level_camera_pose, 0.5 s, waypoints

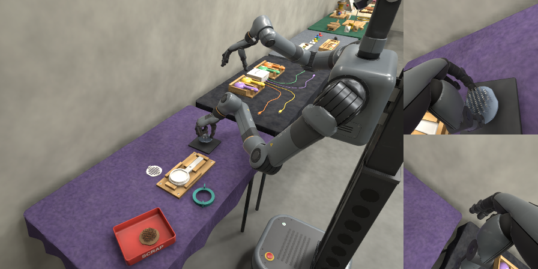R 168 490 1250, 0 100 0, -85 0 53, 96, tips 17 -13 122, 29 106 123, 6 107 125, -18 107 121. L 31 765 1061, 0 100 0, 100 0 -3, 27, tips 16 -16 124, 26 -74 125, 6 -44 65, -13 -42 57. Camera 825, 1 58 81, 100 -2 0
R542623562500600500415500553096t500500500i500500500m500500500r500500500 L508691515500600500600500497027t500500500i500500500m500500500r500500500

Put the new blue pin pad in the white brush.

R542622562 L504684506500600500600500491012t503489499i499510499m500500499r500500499
